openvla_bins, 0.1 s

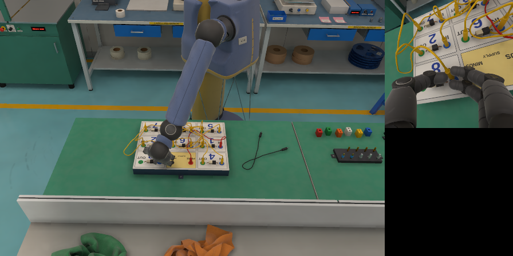R -161 137 1483, -12 18 98, 92 38 4, 2, tips 0 -13 159, 15 11 161, -15 11 159. Base. Camera 1194, 2 -73 -68

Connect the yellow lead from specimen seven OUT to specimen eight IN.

128 130 129 128 128 128 0 128 128 128 128 128 128 128 128 128 128 128 128
